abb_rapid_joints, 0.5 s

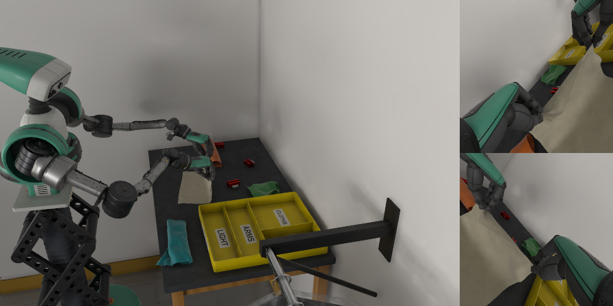R joints 61 22 -76 88 12 -53 56, 599 33 130, 37 5 -93, 86 35 36, 0, tips 13 42 125, 23 49 125, 4 51 126, -13 47 122, -28 49 109. L joints 33 42 -30 83 62 -39 -16, 622 246 109, 31 -15 -94, -84 42 -35, 0, tips 13 -37 125, 20 -50 125, 3 -51 126, -12 -47 122, -27 -49 109. Torso joints 346. Base. Camera 407 -1528 1069, 16 87 -47, 98 -19 -3
T_ROB_R: MoveAbsJ [60.6,22.0,-75.7,87.6,12.1,-53.0,56.1], vmax, fine, tool0;
T_ROB_R: g_MoveTo 0.0;
T_ROB_R: Set_thumb [12.6,42.4,124.6];
T_ROB_R: Set_index [22.5,49.3,125.3];
T_ROB_R: Set_middle [4.2,51.3,126.1];
T_ROB_R: Set_ring [-13.0,46.7,121.9];
T_ROB_R: Set_little [-28.0,49.0,109.5];
T_ROB_L: MoveAbsJ [33.2,41.9,-29.8,82.9,62.4,-38.8,-16.1], vmax, fine, tool0;
T_ROB_L: g_MoveTo 0.0;
T_ROB_L: Set_thumb [13.1,-36.6,124.8];
T_ROB_L: Set_index [19.6,-50.2,125.3];
T_ROB_L: Set_middle [3.5,-51.0,125.8];
T_ROB_L: Set_ring [-12.3,-47.1,121.7];
T_ROB_L: Set_little [-27.4,-49.2,109.4];
Set_torso [346.2];
Set_base [0.0,0.0,0.0];

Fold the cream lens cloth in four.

T_ROB_R: MoveAbsJ [58.2,21.7,-76.0,93.7,10.8,-61.3,59.5], vmax, fine, tool0;
T_ROB_R: Set_thumb [17.0,63.1,115.9];
T_ROB_R: Set_index [20.2,37.7,120.1];
T_ROB_R: Set_middle [4.4,43.6,122.1];
T_ROB_R: Set_little [-27.1,49.7,109.4];
T_ROB_L: MoveAbsJ [36.6,41.5,-31.3,77.6,70.8,-44.4,-26.7], vmax, fine, tool0;
T_ROB_L: Set_thumb [16.5,-57.4,117.1];
T_ROB_L: Set_index [19.5,-38.7,120.4];
T_ROB_L: Set_middle [4.6,-46.0,123.0];
T_ROB_L: Set_ring [-12.2,-47.5,121.9];
T_ROB_L: Set_little [-27.4,-49.7,109.4];
Set_base [0.1,0.0,0.0];
